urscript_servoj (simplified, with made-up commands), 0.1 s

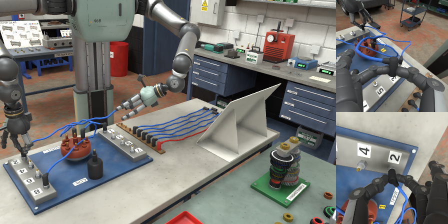R joints 90 69 -125 91 -56 2 -94, 428 -481 84, -6 4 -100, -89 -45 3, 9, tips 0 -14 143, 23 78 145, 0 13 145, -23 78 145. L joints 71 15 -93 64 -61 47 105, 471 -80 200, -52 -71 -48, -80 59 -1, 9, tips 0 16 129, 23 -79 144, 0 -11 131, -23 -78 145. Torso joints 913. Base. Camera 1455 -568 672, -74 53 -41, 56 82 6
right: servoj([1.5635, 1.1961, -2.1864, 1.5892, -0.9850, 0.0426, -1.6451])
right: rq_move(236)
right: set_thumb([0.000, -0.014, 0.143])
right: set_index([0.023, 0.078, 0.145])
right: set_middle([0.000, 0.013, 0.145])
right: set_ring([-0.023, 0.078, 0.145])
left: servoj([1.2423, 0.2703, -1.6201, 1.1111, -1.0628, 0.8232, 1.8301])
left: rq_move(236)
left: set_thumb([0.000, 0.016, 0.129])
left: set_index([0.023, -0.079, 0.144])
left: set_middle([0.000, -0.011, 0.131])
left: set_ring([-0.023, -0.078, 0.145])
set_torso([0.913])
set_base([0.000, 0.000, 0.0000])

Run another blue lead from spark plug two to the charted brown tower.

right: servoj([1.5769, 1.2106, -2.1807, 1.6100, -1.0032, 0.0364, -1.6423])
right: rq_move(255)
right: set_thumb([0.000, 0.007, 0.133])
right: set_middle([0.000, -0.022, 0.125])
left: servoj([1.2418, 0.2765, -1.6142, 1.1219, -1.0632, 0.8175, 1.8342])
left: rq_move(255)
left: set_thumb([0.000, 0.007, 0.123])
left: set_middle([0.000, 0.005, 0.121])
set_base([0.000, 0.000, 0.0003])
